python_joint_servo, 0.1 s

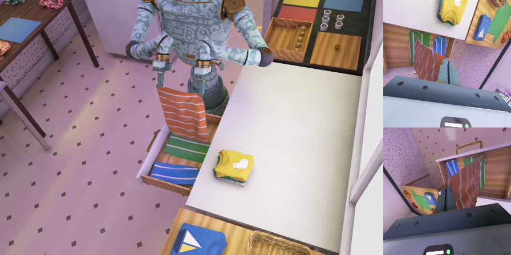R joints 65 4 -55 103 145 150 91, 505 2 1130, 56 1 -83, -83 -1 -56, 2. L joints 69 46 -58 123 93 -126 19, 496 217 1130, 56 8 -83, 83 2 56, 2. Torso joints 408. Base. Camera 1476 715 2279, -53 -32 -79, -38 92 -11
right.servo_j([1.133, 0.063, -0.963, 1.795, 2.530, 2.611, 1.585])
right.gripper.move(0.002)
left.servo_j([1.209, 0.800, -1.008, 2.154, 1.624, -2.204, 0.329])
left.gripper.move(0.002)
torso.move(0.408)
base.move(0.000, 0.000, 0.000)

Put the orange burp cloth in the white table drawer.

right.servo_j([1.094, 0.058, -0.980, 1.806, 2.511, 2.613, 1.596])
right.gripper.move(0.000)
left.servo_j([1.166, 0.824, -1.012, 2.180, 1.596, -2.175, 0.322])
left.gripper.move(0.003)
